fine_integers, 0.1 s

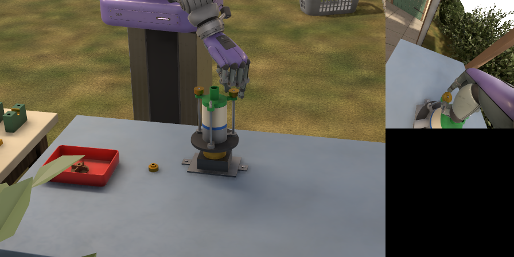R 535 442 1000, -1 -2 -100, 45 89 -2, 8, tips 16 30 121, 15 72 123, 6 33 78, -8 30 72, -17 31 64. Base. Camera 1735 777 1561, -83 -30 -47, -33 94 -2
53488,44186,100034,-7296,-30532,307,778,1576,2961,12126,1535,7165,12287,636,3312,7825,-808,2970,7197,-1717,3098,6354,0,0,0

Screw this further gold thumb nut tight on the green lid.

53566,44249,100127,-931,-31344,52,39,1677,4646,11562,1746,5480,11973,689,3378,8016,-857,2968,7199,-1669,3155,6506,6,-13,0
